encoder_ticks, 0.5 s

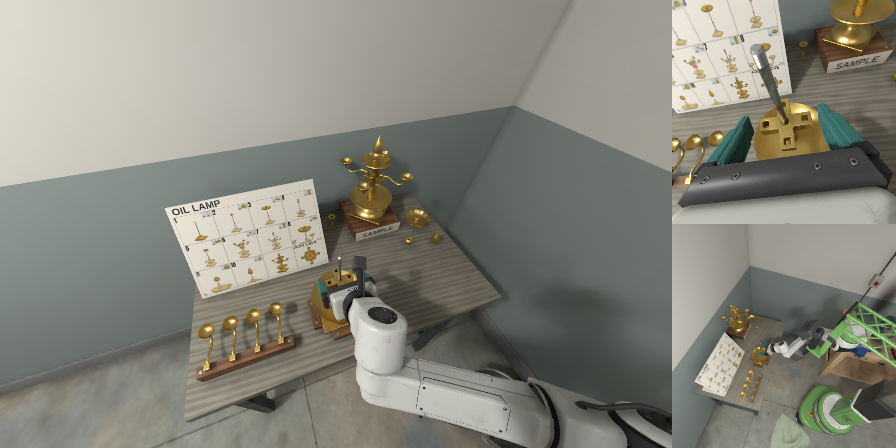R joints 42 52 -121 116 -8 -61 -106, 797 250 179, 70 40 -60, 49 -87 0, 91. Torso joints 529. Base. Head 10 47. Camera 520 209 689, 67 12 -73, 18 -98 0
2531,2634,668,3364,1952,1358,840,91,529,0,0,2048,2167,2586

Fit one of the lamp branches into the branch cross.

2426,2670,754,3488,2182,1126,809,51,529,0,0,2048,2167,2586
